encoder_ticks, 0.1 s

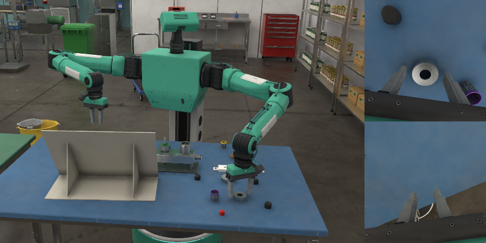R joints 105 65 -105 132 -87 84 -113, 422 -271 971, 0 1 -100, 0 -100 -1, 33. L joints 92 59 -107 75 95 -75 58, 648 504 866, 0 -1 -100, 68 -74 1, 72. Torso joints 611. Base. Camera 1953 748 1634, -88 -33 -34, -36 93 2
3242,2784,852,3554,1064,3005,758,33,3090,2717,828,2905,3130,1200,2712,72,611,0,0,2048

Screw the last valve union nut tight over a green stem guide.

3242,2785,852,3555,1063,3005,759,33,3078,2715,829,2900,3127,1212,2711,72,611,0,0,2048
